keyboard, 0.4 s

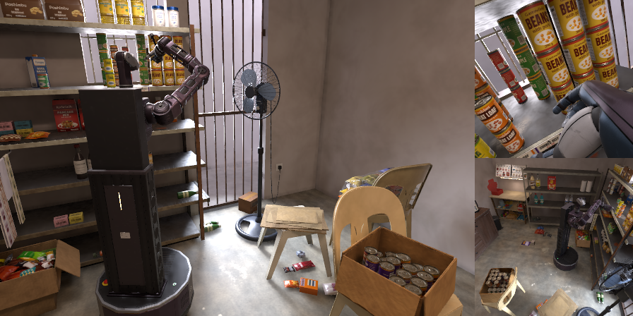R -530 -69 1757, -86 47 21, 23 0 97, 39, tips 12 4 105, 12 74 106, 5 36 63, -8 34 55, -18 33 50. Base. Camera 1348, 0 30 95, 100 1 0

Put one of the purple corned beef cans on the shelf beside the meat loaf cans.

B -12 -55 -3.2
